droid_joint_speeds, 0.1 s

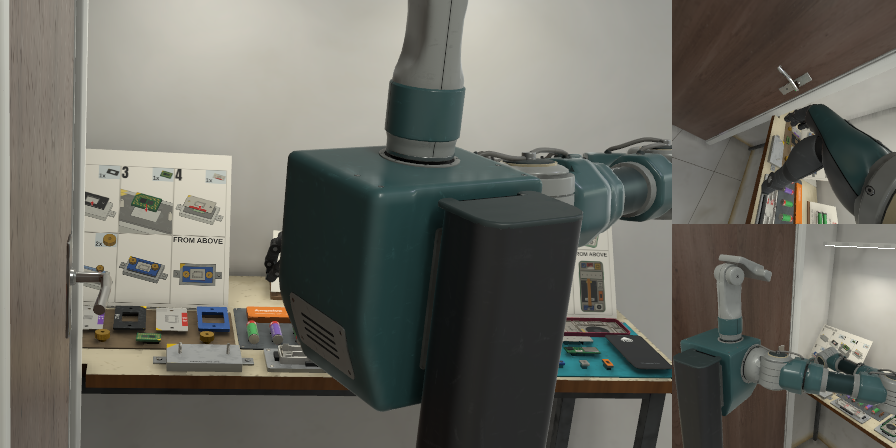R joints 81 77 -91 134 65 -37 0, 448 -144 234, 34 0 -94, 47 86 17, 96, tips 15 -12 123, 21 106 124, 4 106 125, -13 107 122, -28 104 102. Torso joints 777. Base. Camera -777 640 768, 80 -53 -29, -53 -84 9

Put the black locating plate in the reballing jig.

[0.00, 0.01, 0.00, 0.01, -0.01, 0.00, 0.01, 0.00, 0.000, 0.000, 0.000, 0.000, 0.000, 0.000, 0.000, 0.000, 0.000, 0.000, 0.000, 0.000, 0.000, 0.000, 0.000, 0.000, 0.241, 0.032, -0.18]
